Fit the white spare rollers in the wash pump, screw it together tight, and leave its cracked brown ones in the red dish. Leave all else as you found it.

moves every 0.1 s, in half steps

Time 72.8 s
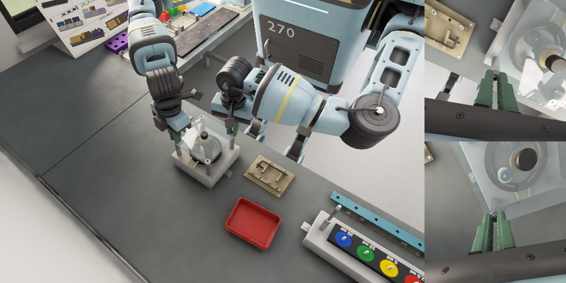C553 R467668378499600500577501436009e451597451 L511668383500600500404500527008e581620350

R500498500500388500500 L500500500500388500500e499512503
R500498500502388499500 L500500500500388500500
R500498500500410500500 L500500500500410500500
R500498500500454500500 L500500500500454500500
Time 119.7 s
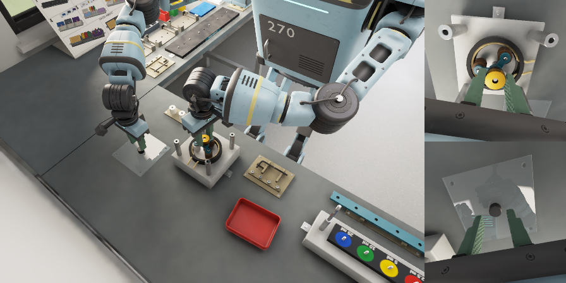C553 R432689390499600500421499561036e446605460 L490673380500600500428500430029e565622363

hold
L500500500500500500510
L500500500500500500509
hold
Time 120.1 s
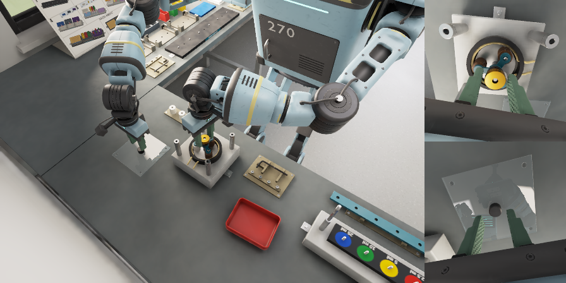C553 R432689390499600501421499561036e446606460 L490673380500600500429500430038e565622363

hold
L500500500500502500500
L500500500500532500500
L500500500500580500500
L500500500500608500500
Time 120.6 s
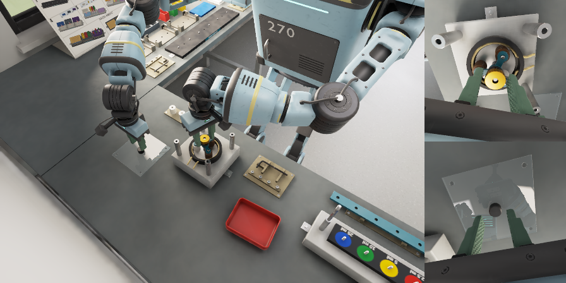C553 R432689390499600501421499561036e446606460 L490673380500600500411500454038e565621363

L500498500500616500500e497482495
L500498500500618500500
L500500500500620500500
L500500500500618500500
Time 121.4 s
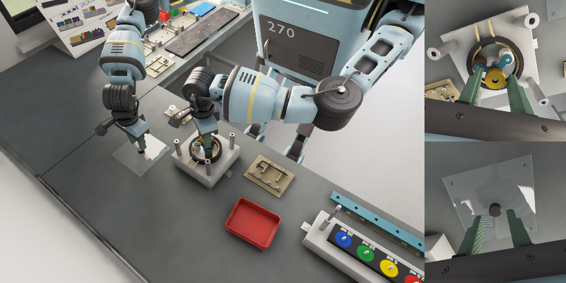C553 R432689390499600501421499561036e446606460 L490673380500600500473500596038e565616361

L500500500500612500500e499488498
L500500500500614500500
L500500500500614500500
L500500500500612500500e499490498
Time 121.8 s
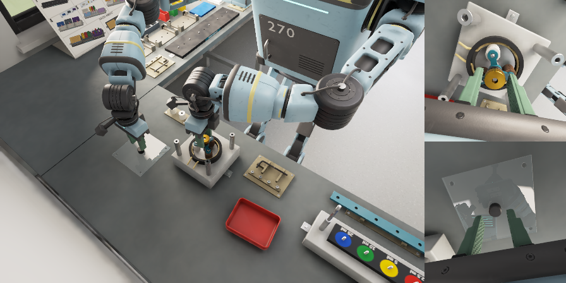C553 R432689390499600501421499561036e446606460 L490673380500600500556500583038e565614361

L500500500500612500500
L500500500500612500500
L500500500500612500500
L500500500500612500500e499490498
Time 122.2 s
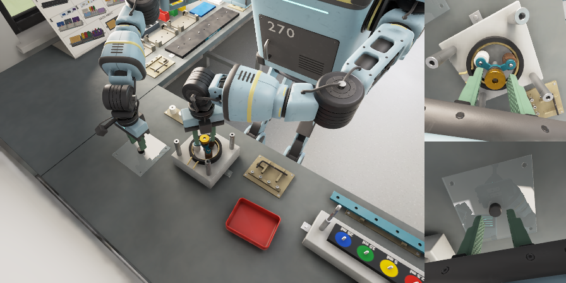C553 R432689390499600501421499561036e445606460 L490673380500600500599500513038e564613361

L500500500500612500500
L500500500500614500500
L500500500501614502500e500492500
L500500500501612502500
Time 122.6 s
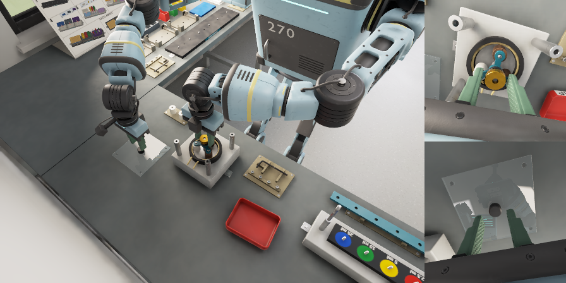C553 R432689390499600501421499561036e445606460 L490673380500600500574500433038e564611361

L500500500498612501500
L500502500500610500462
L500498500500574500500
L500500500500528500500
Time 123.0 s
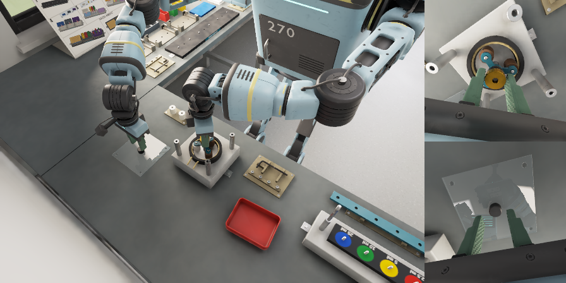C553 R432689390499600501421499561036e446606460 L490673380500600500510500401029e564611361

hold
L500500500500496500500
L500500500500462500500e499494498
L500500500500416500500
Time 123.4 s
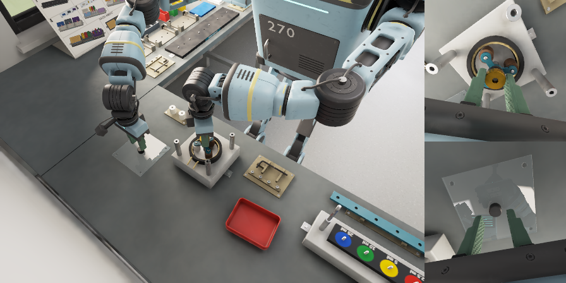C553 R432689390499600501421499561036e446606460 L490673380500600500519500402029e564610361

L500500500500392500500
L500500500500388500500
L500500500500388500500e500500500
L500500500500388500500
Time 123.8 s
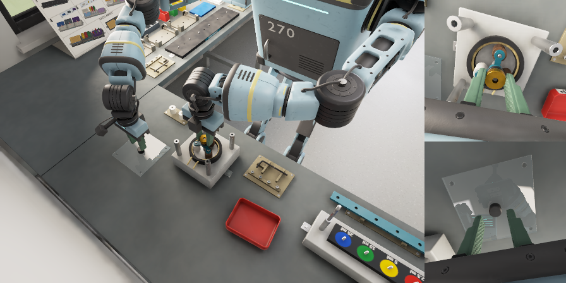C553 R432689390499600501421499561036e445606460 L490673380500600500586500449029e564611360

L500500500500388500500
L500500500500388500500
L500500500500388500500e499502503
L500500500500386500500
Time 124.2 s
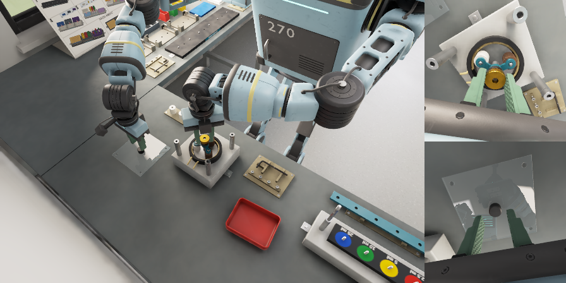C553 R432689390499600501421499561036e446606460 L490673380500600500595500531029e565613361

L500500500500386500500
L500500500500388500500e500506500
L500500500500388500500
L500500500500386500500
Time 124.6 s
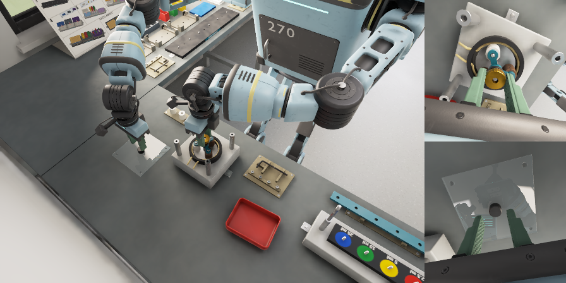C553 R432689390499600501421499561036e446606460 L490673380500600500539500592029e565614361

L500500500500388500500e501506502
L500500500500388500500
L500500500500388500500
L500500500500388500500e500508500
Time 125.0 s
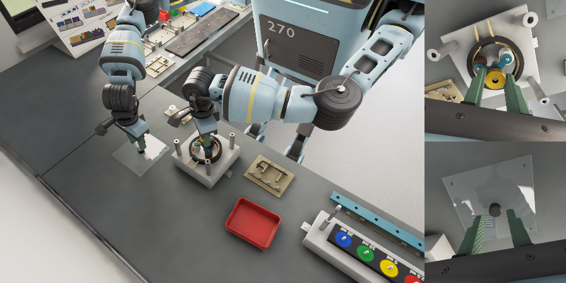C553 R432689390499600501421499561036e446606460 L490673380501600500456501590029e565616362

L500500500500386500500
L500500500500384500500
L500500500500382500500e502510504
L500500500500382500500
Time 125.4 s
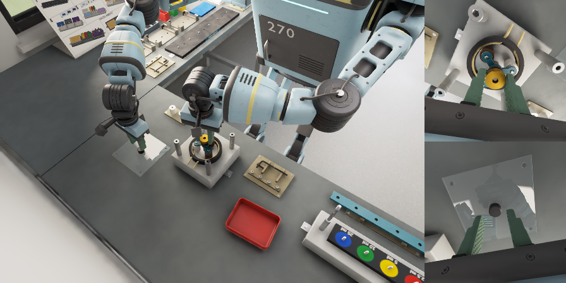C553 R432689390499600501421499561036e445606460 L490673380501600500403501523029e565618362

L500500500500382500500
L500500500500382500500e501512502
L500500500500388500500
L500500500500426500500
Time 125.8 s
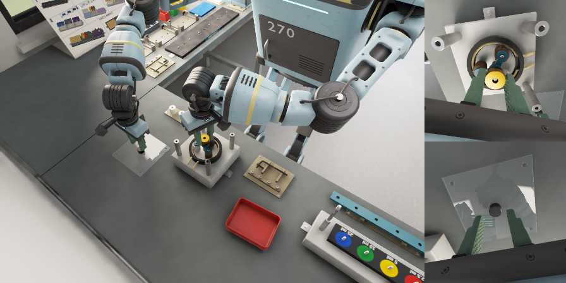C553 R432689390499600501421499561036e445606460 L490673380501600500420501440029e565621363

hold
L500500500500496500500
hold
L500500500500500500510
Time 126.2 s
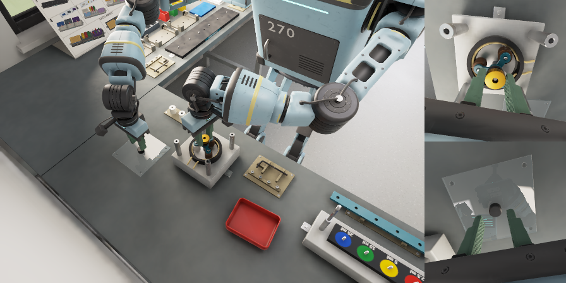C553 R432689390499600501421499561036e445606460 L490673380500600500428500430029e565622363

L500500500500500500509
hold
hold
L500500500500506500500
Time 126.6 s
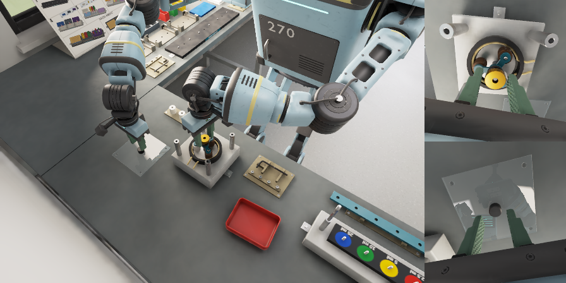C553 R432689390499600501421499561036e445606460 L490673380500600500428500431038e565622363

L500500500500546500500
L500500500500590500500e500484496
L500500500500612500500
L500500500500618500500
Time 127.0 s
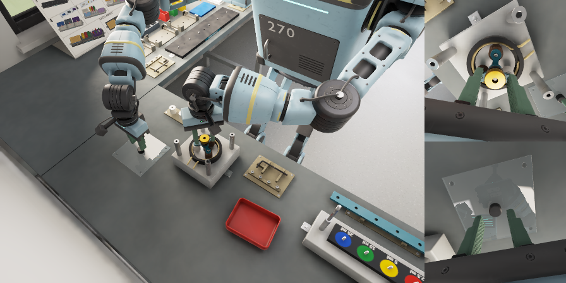C553 R432689390499600501421499561036e446606460 L490673380501600500400501491038e565619362

L500500500500618500500
L500498500500618500500e500484496
L500500500500616500500
L500500500500614500500
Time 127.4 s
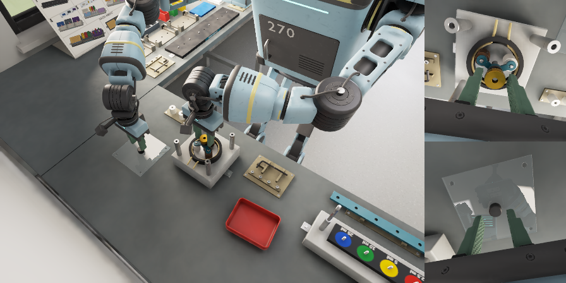C553 R432689390499600501421499561036e446606460 L490673380500600500430500572038e565617362

L500500500500614500500e499488498
L500500500500612500500
L500500500500612500500
L500500500500614500500
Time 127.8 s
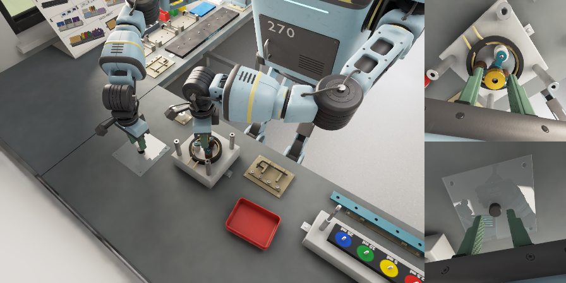C553 R432689390499600501421499561036e446606460 L490673380500600500509500600038e565615361

L500500500500612500500e499488498
L500500500500612500500
L499500498500612500500
L500500500500612500500
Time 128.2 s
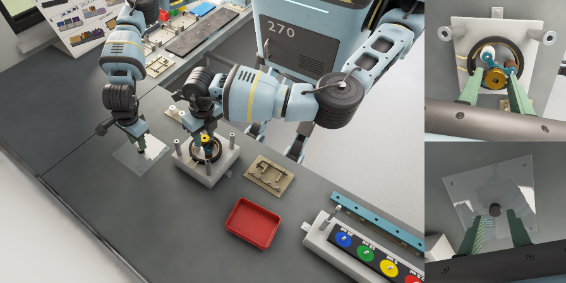C553 R432689390499600501421499561036e446606460 L490673380500600500581500558038e565614361

L500500500500612500500e499488498
L500500500500614500500
L500500500500612500500
L500500500500612500500
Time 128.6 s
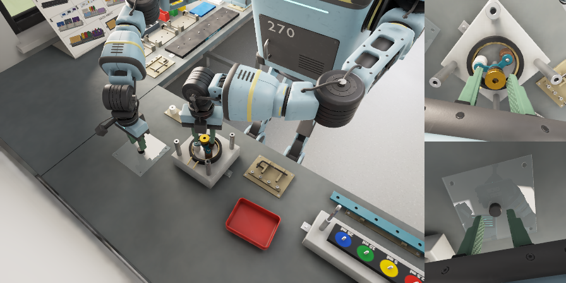C553 R432689390499600501421499561036e446606460 L490673380500600500597500477038e564612361

L500500500500612500500e499490498
L500500500500612500500
L500500500500614500500
L500498500500614500500
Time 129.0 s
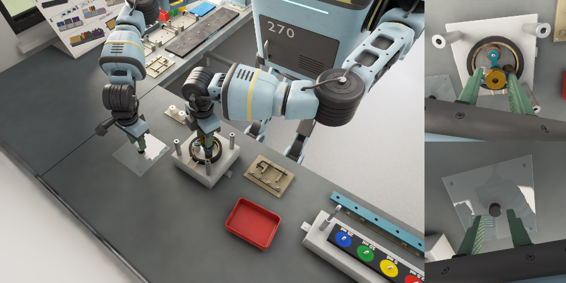C553 R432689390499600501421499561036e445606460 L490673380501600500546500411038e564611361

L500500500501604502462e499492498
L500500500501564502500
L500500500500522500500
hold
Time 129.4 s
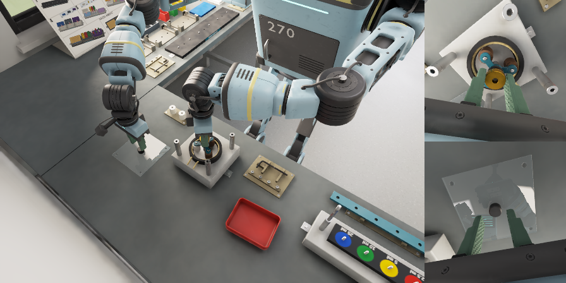C553 R432689390499600501421499561036e445606460 L490673380500600500508500400029e564610360

L500500500500492500500
L500500500500452500500
L500500500500410500500
L500500500500390500500
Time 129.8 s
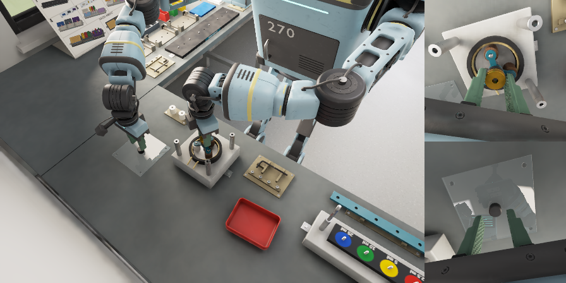C553 R432689390499600501421499561036e445606460 L490673380500600500551500414029e564611360

L500500500500388500500e500500500
L500500500500388500500
L500500500500388500500
L500500500500388500500
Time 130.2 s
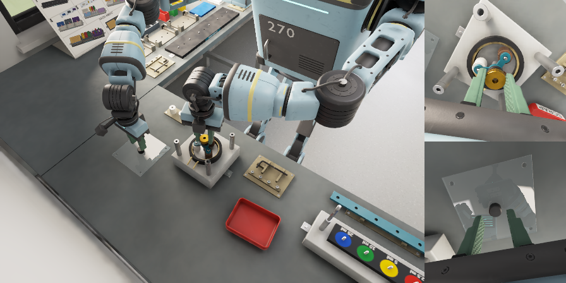C553 R432689390499600501421499561036e446606460 L490673380500600500598500483029e565612360

L500500500500388500500e498502501
L500500500500388500500
L500500500500388500500
L500500500500386500500e499504503
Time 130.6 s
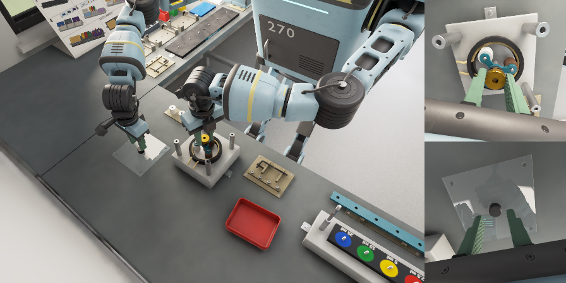C553 R432689390499600501421499561036e445606460 L490673380500600500578500563029e565613361

L500500500502386499500
L500500500502388499500
L500500500500388500500
L500500500500386500500e500504500
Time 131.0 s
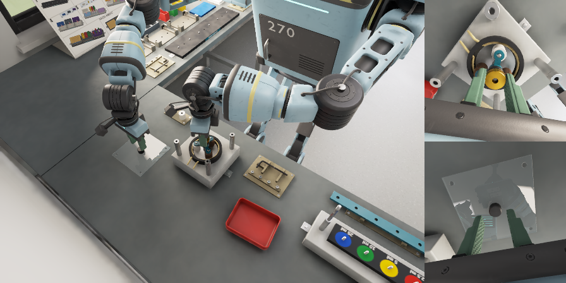C553 R432689390499600501421499561036e446606460 L490673380500600500503500600029e565615361

L500500500502386499500
L500500500500388500500
L500500500500388500500
L500500500500388500500e501506502
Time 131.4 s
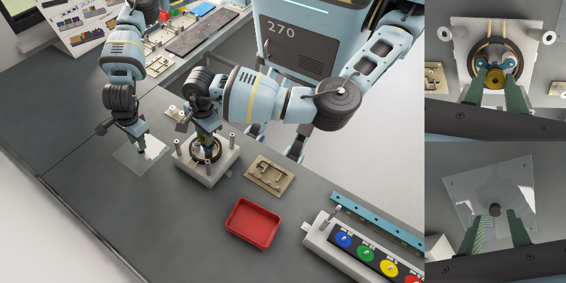C553 R432689390499600501421499561036e446606460 L490673380501600500427501568029e565617362

L500500500500384500500
L500500500500382500500
L500500500500382500500e501510502
L500500500500382500500
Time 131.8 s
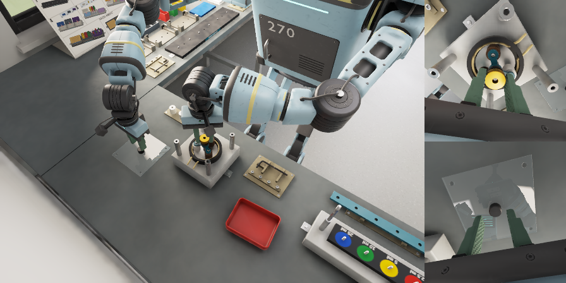C553 R432689390499600501421499561036e446606460 L490673380501600500401501485029e565619362

L500500500500382500500
L500500500500392500500e501510502
L500500500500436500500
hold
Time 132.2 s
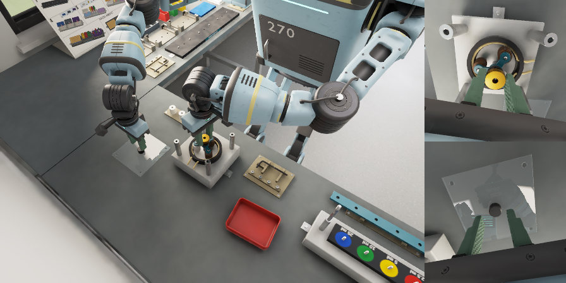C553 R432689390499600501421499561036e445606460 L490673380501600500428501431029e565621363

hold
L500500500500500500510
hold
hold
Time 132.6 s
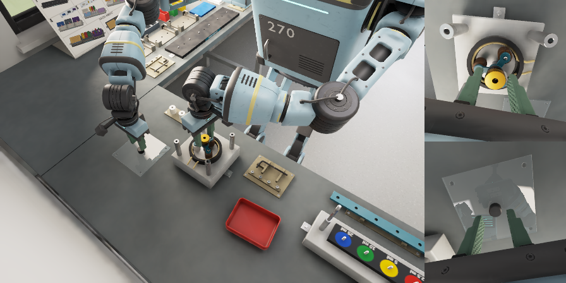C553 R432689390499600501421499561036e445606460 L490673380501600500428501430039e565621363

L500500500500532500500
L500500500500580500500
L500500500500608500500
L500500500500616500500e500484496
